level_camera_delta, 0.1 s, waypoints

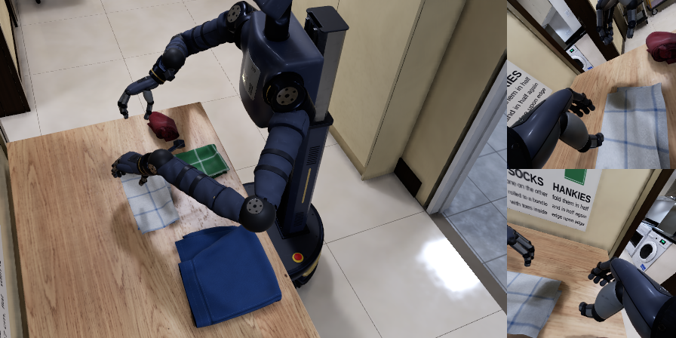R -317 1108 1218, -11 92 -38, -97 -18 -16, 48, tips 15 15 124, 21 78 125, 4 78 125, -13 79 121, -27 81 109. L -297 1165 1003, -18 98 11, 80 21 -56, 48, tips 15 -16 124, 21 -78 126, 4 -79 126, -12 -79 121, -28 -80 109. Base. Camera 2046, 5 74 67, 100 -6 0

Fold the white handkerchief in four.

R477488516495504497499t500500500i500500500m500500500r500501500l500499500 L477508528492528493499t500500500r500500500l500500500 B500500500
